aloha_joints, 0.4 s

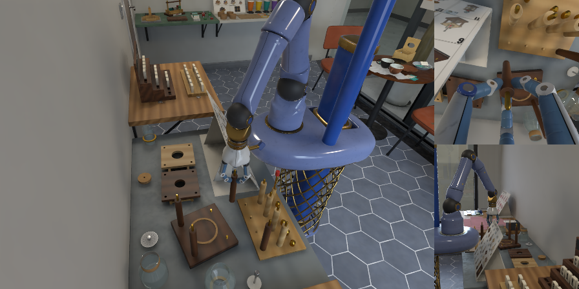R joints -48 21 -8 125 5 34 -35, 338 236 188, 0 0 -100, 32 95 0, 16, tips 0 -15 146, 15 8 146, -13 8 146. Torso joints 587. Base. Camera 522 784 815, -17 -75 -64, -98 20 2
[-0.834, 0.372, -0.145, 2.186, 0.084, 0.589, -0.618, 0.11, 0.000, -0.015, 0.146, 0.015, 0.008, 0.146, -0.013, 0.008, 0.146, 0.587, 0.000, 0.000, 0.000]

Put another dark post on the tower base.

[-0.626, 0.406, 0.048, 2.106, -0.038, 0.629, -1.298, 0.01, 0.000, -0.002, 0.139, -0.003, -0.002, 0.135, 0.004, -0.002, 0.135, 0.587, 0.000, 0.000, 0.000]
